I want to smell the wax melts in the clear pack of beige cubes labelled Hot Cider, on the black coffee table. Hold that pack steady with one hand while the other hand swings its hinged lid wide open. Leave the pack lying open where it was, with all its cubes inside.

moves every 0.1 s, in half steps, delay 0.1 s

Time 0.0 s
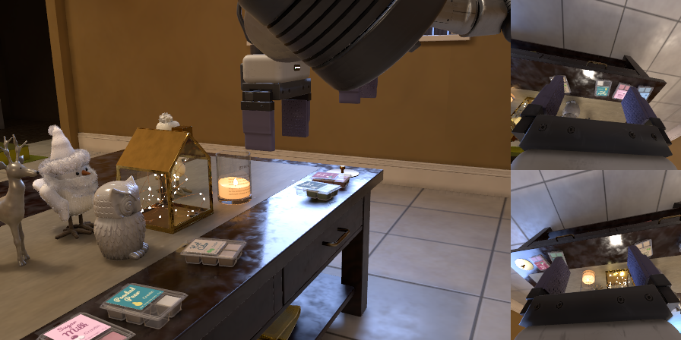C514 R548530494500600500451500413094e629489503 L506534415500600500451500413094e512494334

hold
B500497505
B500490517
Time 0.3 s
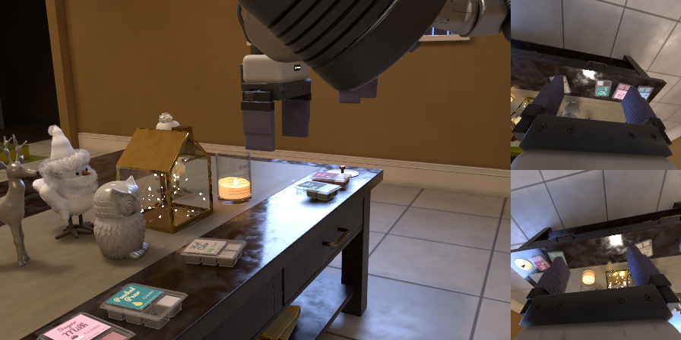C514 R548530493500600500451500413094e629489503 L506534415500600500451500413094e512494334

B500480534
B499470549
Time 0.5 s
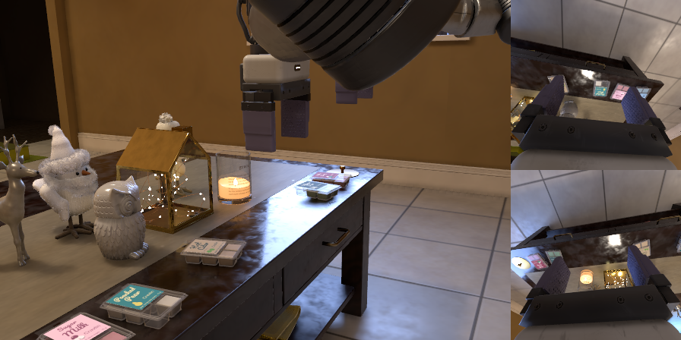C514 R545530493500600500454500411094e627489504 L506534414500600500454500411094e514494333

B498463561
B496459567
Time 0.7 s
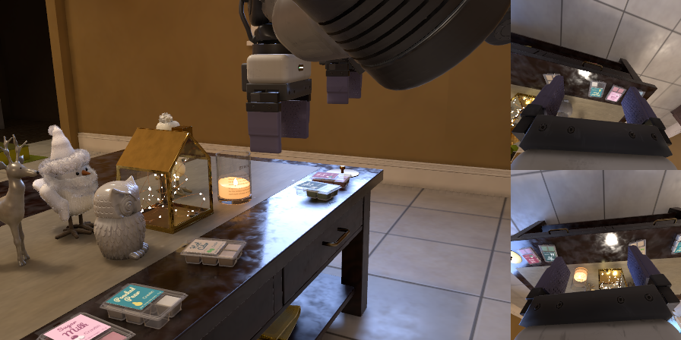C514 R540530494500600500461500408094e621489510 L507534411500600500461500408094e520494332

B494459569
B493462565
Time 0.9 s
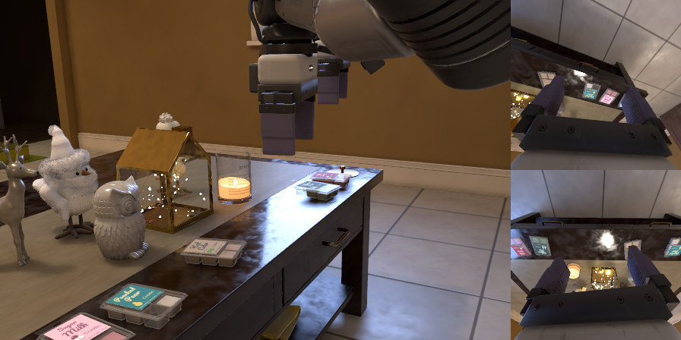C514 R534530494500600500471500404094e613489518 L510534408500600500471500404094e530494330

B492467557
B492475544
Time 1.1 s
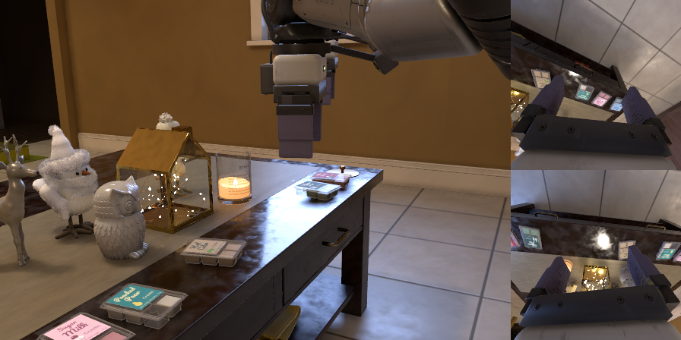C514 R529530492500600500480500402094e605489524 L513534405500600500480500402094e541494329

B494484529
B498494512
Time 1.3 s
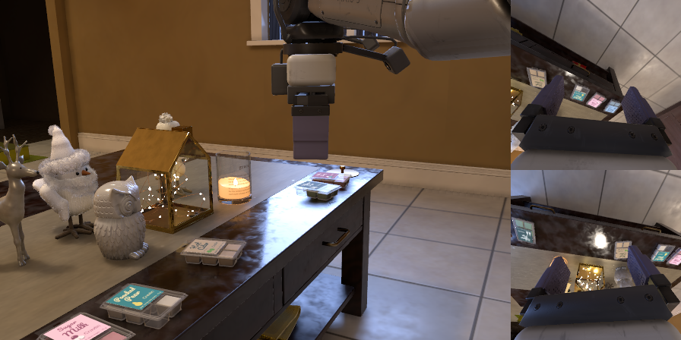C514 R527530491500600500486500401094e599489528 L516534403500600500486500401094e550494329

hold
hold
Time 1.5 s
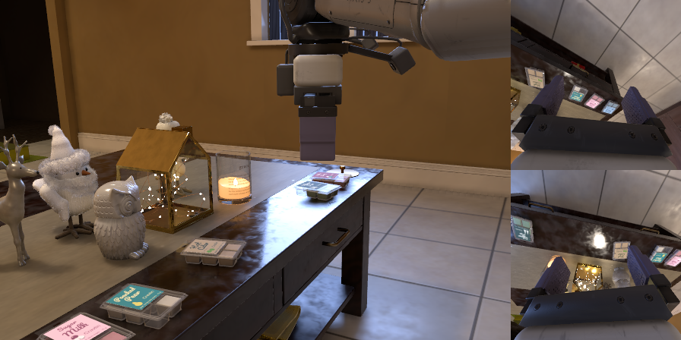C514 R526530490500600500487500401094e597489529 L517534402500600500488500401094e553494329

hold
hold
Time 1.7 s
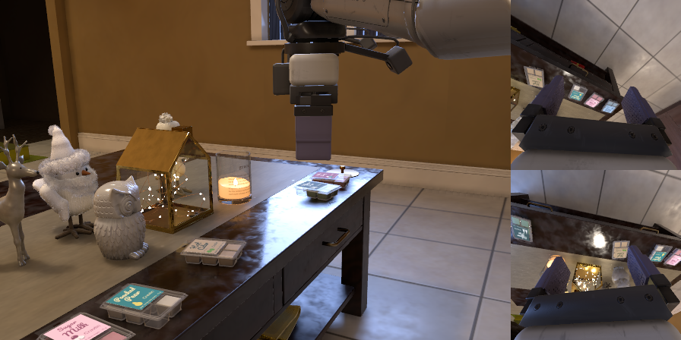C514 R526530490500600500487500401094e597489529 L516534401500600500487500401094e552494329

hold
hold
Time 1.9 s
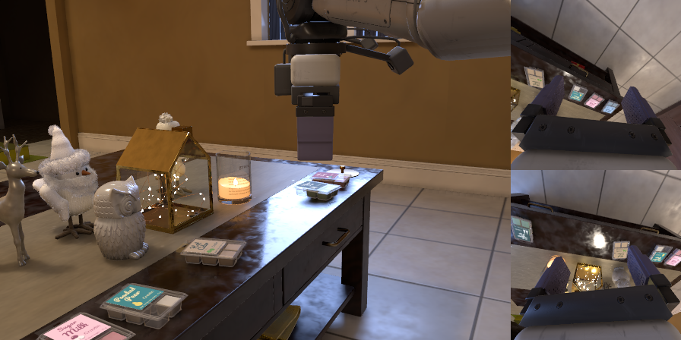C514 R526530490500600500487500401094e597489529 L516534402500600500487500401094e552494328

hold
hold
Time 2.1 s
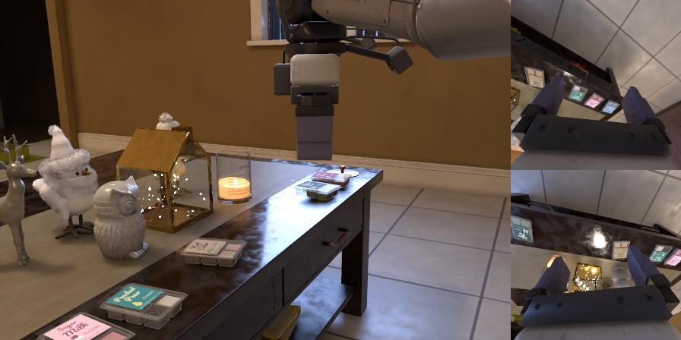C514 R526530490500600500487500401094e597489529 L516534402500600500487500401094e552494329

hold
R494496502498502502460 L497496510502512504500
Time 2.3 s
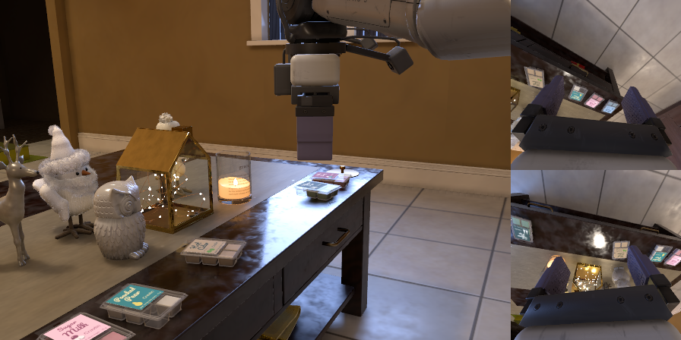C514 R526530490500600500487500401094e597489529 L516534402500600500487500401094e552494329

R484490503494502504460 L495490520501526510500
R474482504489504507460 L492484532501544518500
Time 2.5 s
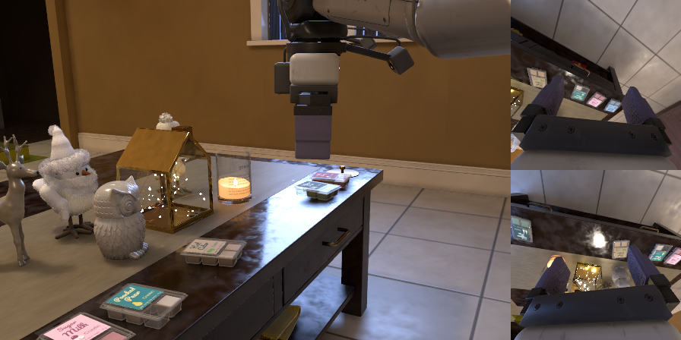C514 R525529490499600499486499401094e597489529 L516534403498600501481500402094e552493329

R466476506485506509500 L489480543500558522500
R460472505483508511500 L486474553498570528500
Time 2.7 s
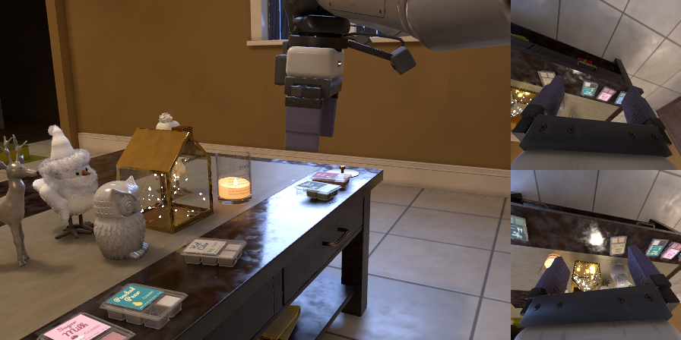C514 R522527491496600495485494401093e597489529 L515532406491600502464498407094e550492330

R454468505481508513460 L486470559494578534500
R449466507479508513460 L486468561490580535500
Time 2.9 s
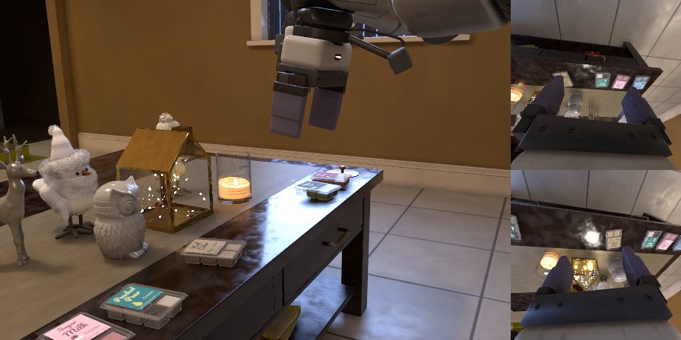C514 R517524491492599488482487402075e596488529 L513529413481598504441492420094e547490332

R449468507479508513460 L484468561485580537500
R449470507479510513460 L484468561481578539500e455454535
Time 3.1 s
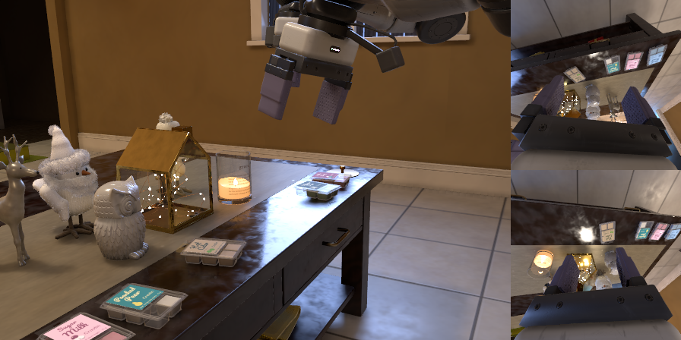C514 R512520492487597481480478404057e594488528 L512526419469595507421479442094e543486335

R449468507479510513468 L484470561475576538500
R449468507477508510500 L482470561471574540500
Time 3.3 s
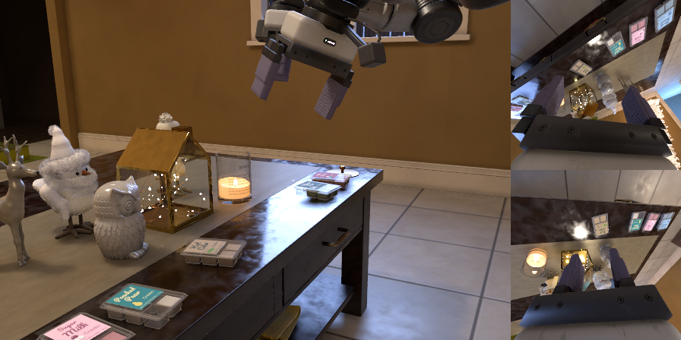C514 R507517492482595474478470407039e592488528 L510522426458590511413463468094e538482338

R450470505477508510500 L482470561467572542500
R450470505479508511500 L482470561463568544500
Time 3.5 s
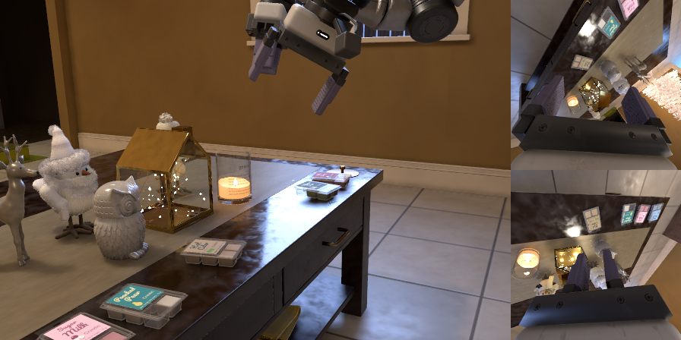C514 R501514493478591466476461411021e590487527 L508519432448584514415448498094e533476343

R450472505479508511500 L482470561459564543500
R448474504477508510500 L480470563455562545500e467438568
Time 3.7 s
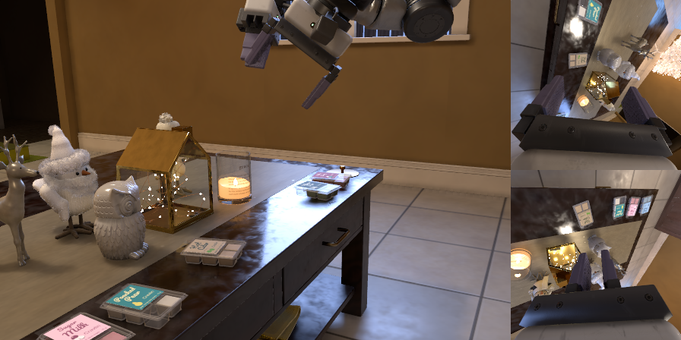C514 R496510494473588460476454415020e588487525 L506516439438577516427436526094e530471349

R446474504477506510500 L478470563451558547500
R444476502477506510500 L478472561447554546500
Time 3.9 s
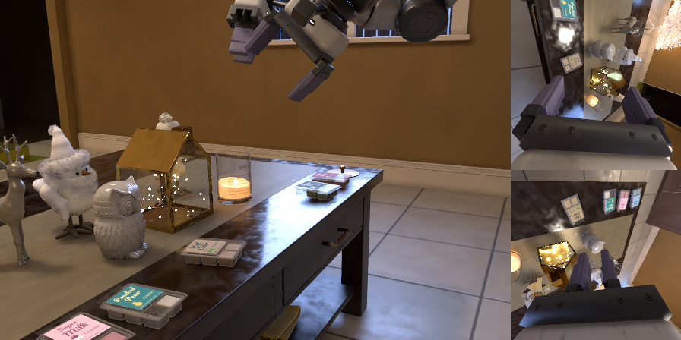C514 R490508494469583453475445420020e585487523 L504513446430569518448433553094e526465356

R444478500477508508500 L478474561445550546500
R444484498477508508500 L474478560443548548500
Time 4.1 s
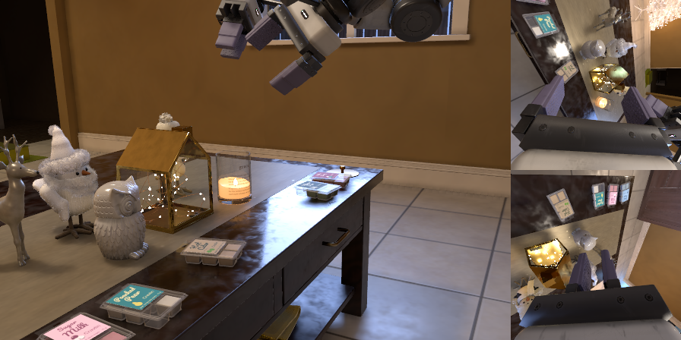C514 R484505494465577447476438426020e581487521 L501510452422559520472439574094e524458364

R444490498477506508500 L472480558441542548500
R450498497479506509500 L470486552445534544500
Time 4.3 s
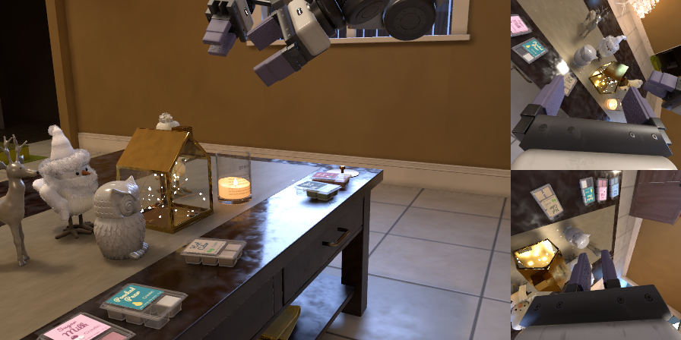C514 R478503494461571442476431432020e577486518 L498508459416549522496454589094e524452373

R456504493483506507500 L471492544451528539500
R468510492488504505500 L474500530460520531500e516508533
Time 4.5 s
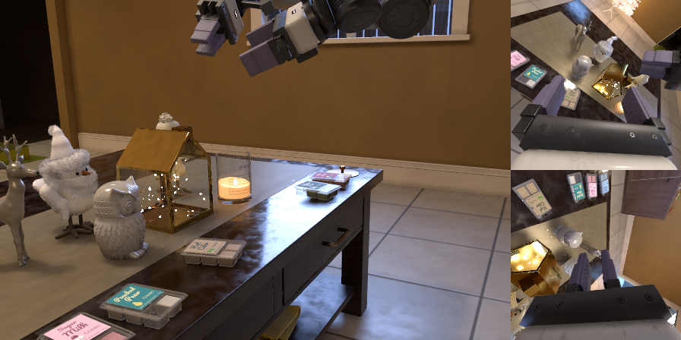C514 R472503494458566437476425438020e573485515 L495506464411540523513473595094e525448381

R479510490490502505500 L479504519468514524500e515534513
R486510495492502503500 L485508509479508515500e510530501
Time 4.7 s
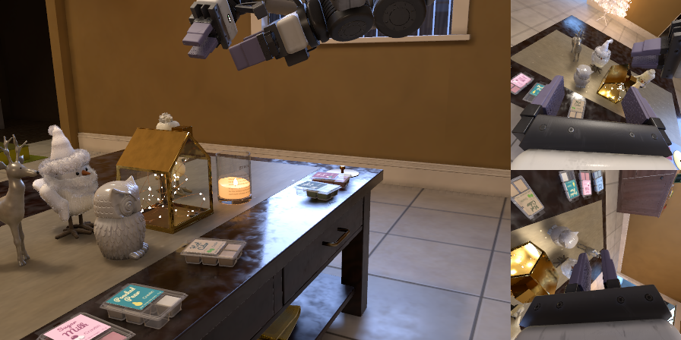C514 R469504493456562435477422441020e570485513 L492506467409533524522489597094e527448386

R492508497 L492506503487506509500e506520500
R496504500498502500500 L494504502494504506500e504518498
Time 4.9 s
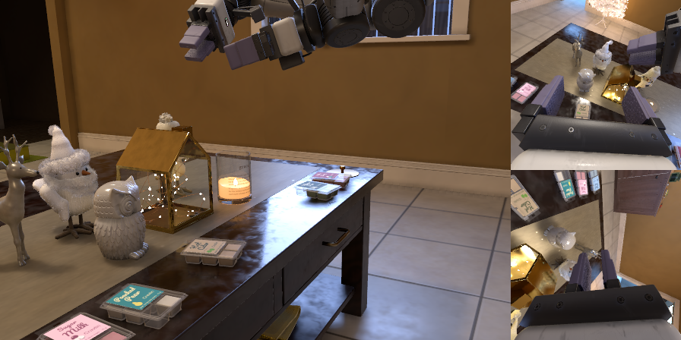C514 R468506492455560434477420444020e569485511 L490507468408530524525497597094e528451386

hold
R500502498 L500502500498500500500
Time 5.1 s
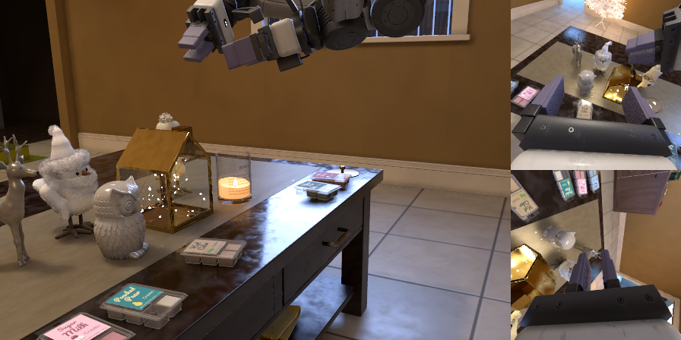C514 R467506492455559434477420444020e569485511 L490507468408529525526500597094e528453386

hold
hold
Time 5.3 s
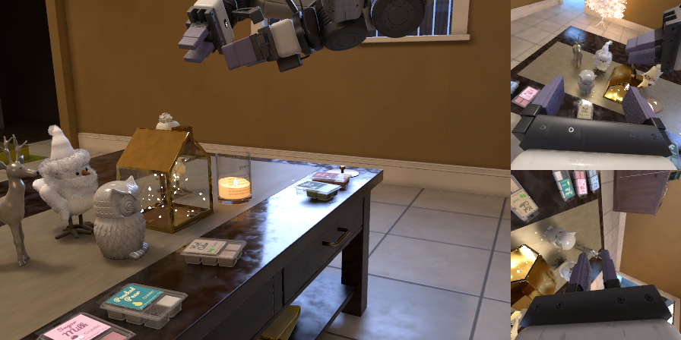C514 R468506492455559434477420444020e569485511 L490507468408529525526500597094e528453386

hold
R500502500 L500502500
R500508500e500508500 L500506500e500514496
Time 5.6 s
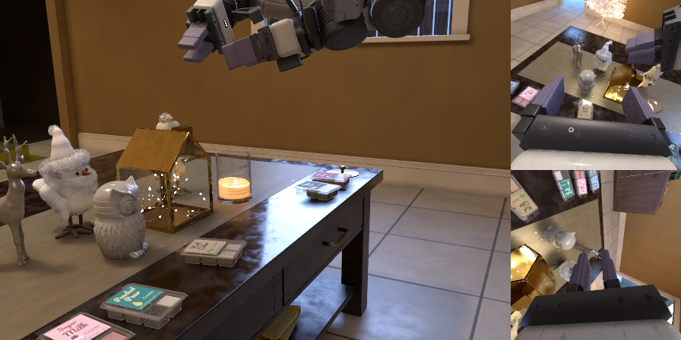C514 R467506492455559434477420444020e569485511 L490507468408530525526500597094e528453386

R500516500e500516500 L500516500e500522496
R502524500e500526502 L500524498e500526498
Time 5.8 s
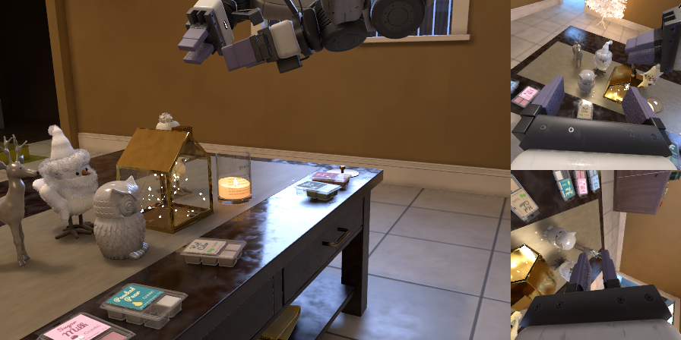C514 R467507492455559434477420444020e569485511 L490508468408530525526500597094e529454386

R502530500e500532502 L500530500e500532500
R500538500e500538500 L500538500e500538500
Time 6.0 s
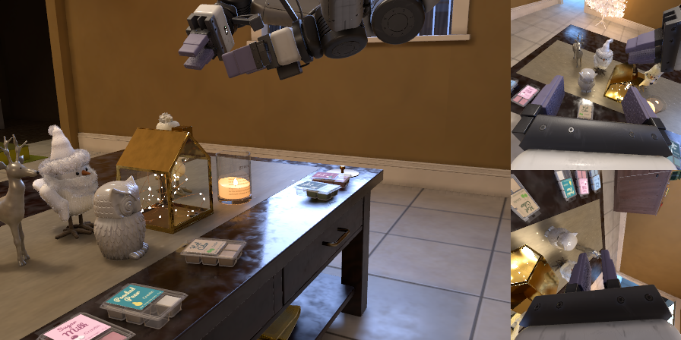C514 R468510492455559434477420444020e569488511 L490511468408530525526500597094e529457385

R500544500e500542498 L500546500e502544502
R500552500e500544498 L500552500e504548502
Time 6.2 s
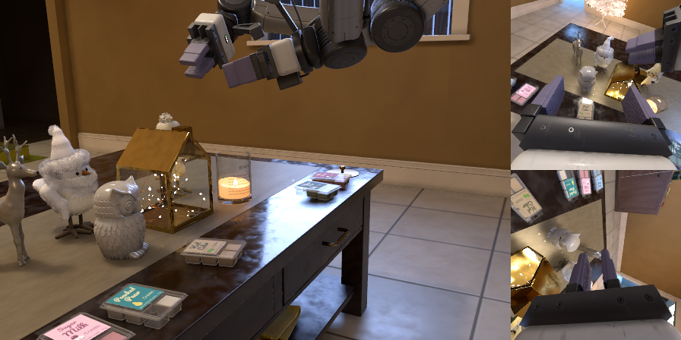C514 R468515492455559434477420444020e569492511 L490516468408530525526500597094e529461385

R500550500e500544498 L502548500e502548502
R500546500e500544500 L502544500e502546500
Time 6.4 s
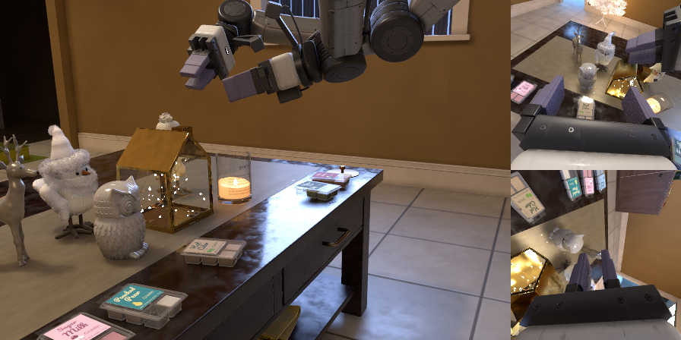C514 R468520492455559434477420444020e569497511 L490522468408530525526500597094e529467386

R500542500e500542500 L500542500e500542500
R500540500e500540500 L498542500e500540500
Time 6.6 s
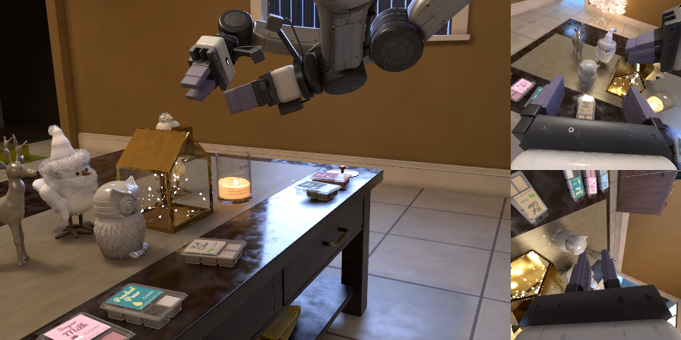C514 R468525492455559434477420444020e569502510 L490526468408530525526500597094e529472386

R500538500e500540500 L498538500e500538500
R500540500e500540500 L500540500e500540500
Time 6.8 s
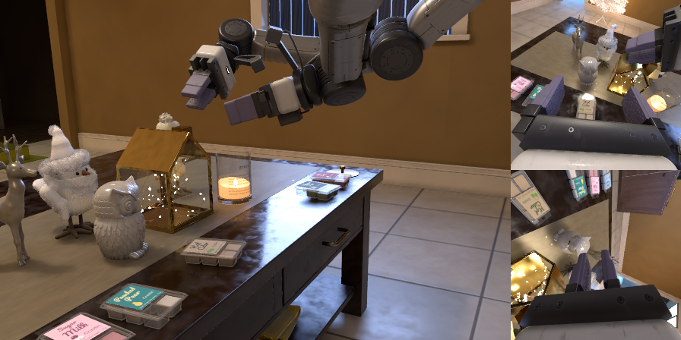C514 R468529492455559434477420444020e569506510 L490531468408530525526500597094e529476386

R500540500e500540500 L500538500e500540500
R500538500e500540500 L500538500e500540500
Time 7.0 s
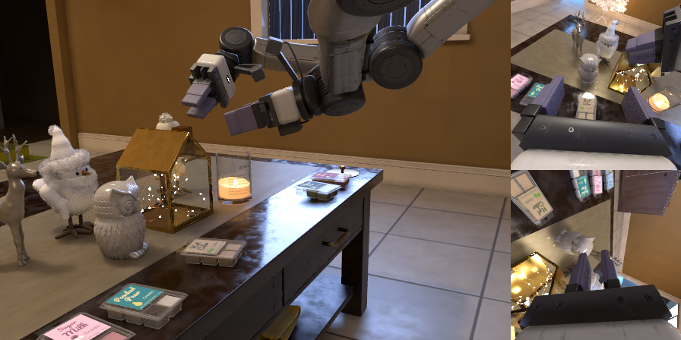C514 R468534492455559434477420444020e569510510 L490535468408530525526500597094e529480386

R500540500e500540500 L500540500e500540500
R500542500e500540500 L500542500e500540500
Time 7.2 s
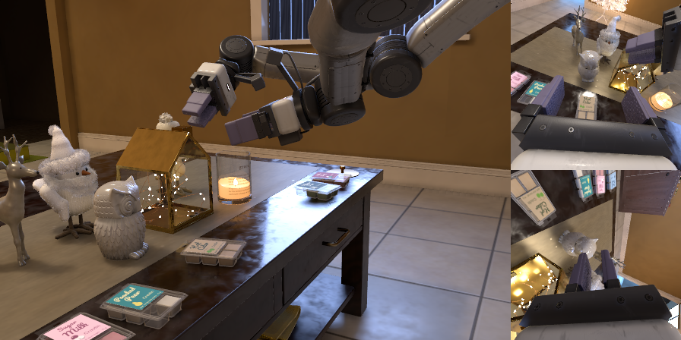C514 R468538492455559434477420444020e569515510 L490539468408530525526500597094e529485386

R500540500e500540500 L500540500e500540500
R500538500e500540500 L500538500e500540500
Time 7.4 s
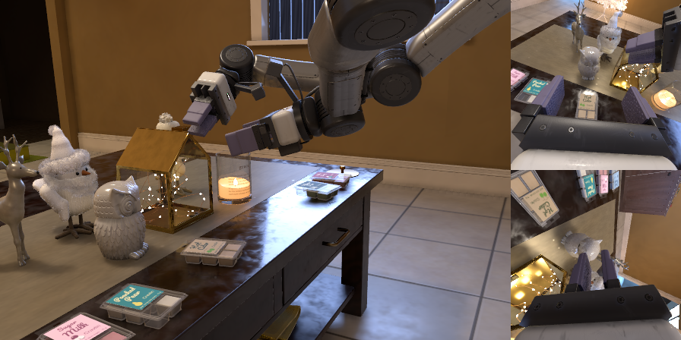C514 R468542492455559434477420444020e569519510 L490544468408530525526500597094e529489386

R500538500e500540500 L500538500e500540500
R500538500e500540500 L500538500e500538500
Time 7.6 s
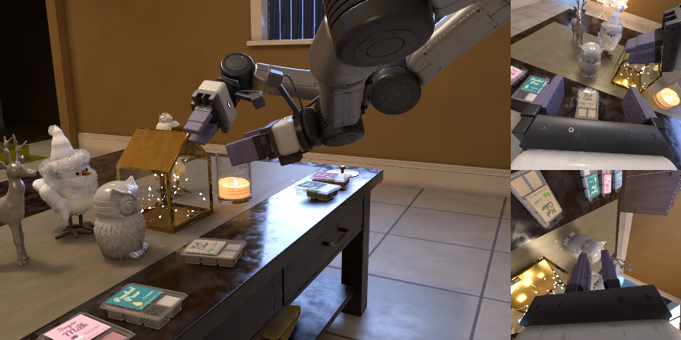C514 R468547492455559434477420444020e569523510 L490548468408530525526500597094e529493386

R500538500e500540500 L500538500e500538500
R500542500e500540500 L500542500e500540500
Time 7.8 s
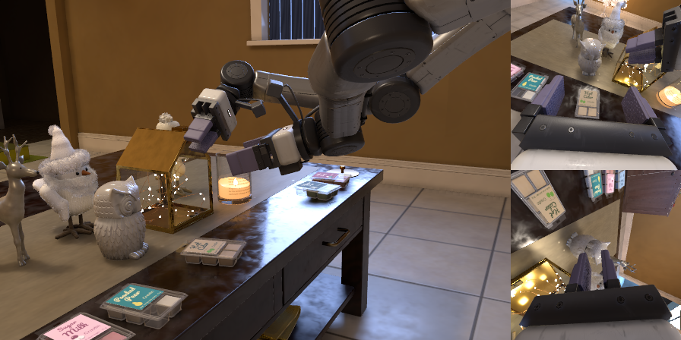C514 R468551492455559434477420444020e569528510 L490552468408530525526500597094e529498386

R500542500e500540500 L500542500e500540500
R500538500e500540502 L500538500e500540500
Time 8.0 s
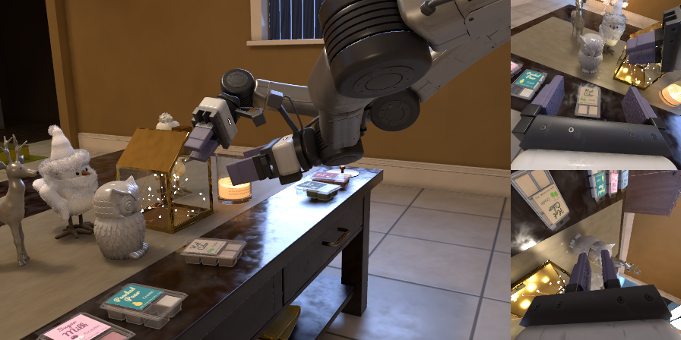C514 R468555492455559434477420444020e569532510 L490557468408530525526500597094e529502386

R500538500e500540502 L500538500e500540500
R500540500e500542500 L500540500e500542500
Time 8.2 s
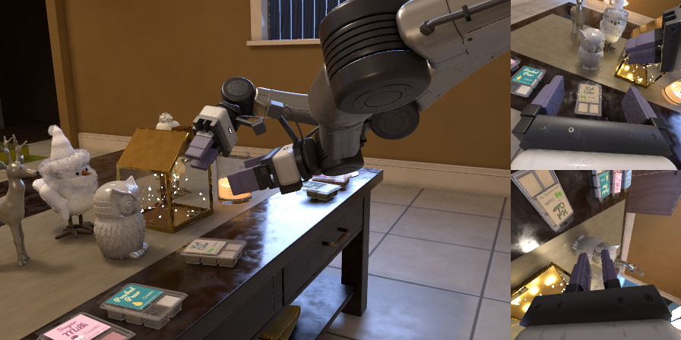C514 R468559492455559434477420444020e569536510 L490561468408530525526500597094e529506386

R500542500e500542500 L500542500e500542500
R500544498e500542500 L500544500e500542500
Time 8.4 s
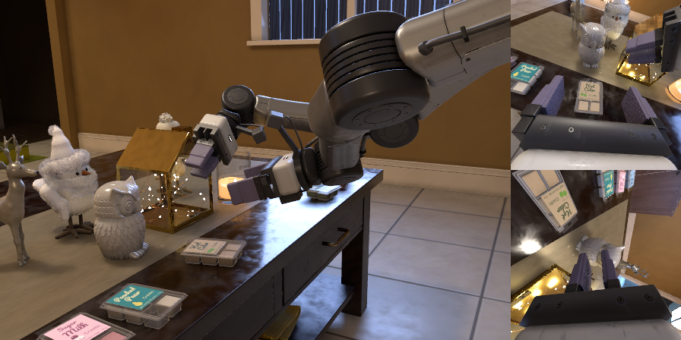C514 R468564492455559434477420444020e569541510 L490565468408530525526500597094e529511386

R500544500e500542500 L500544500e500542500
R500542500e500542500 L500540500e500542500
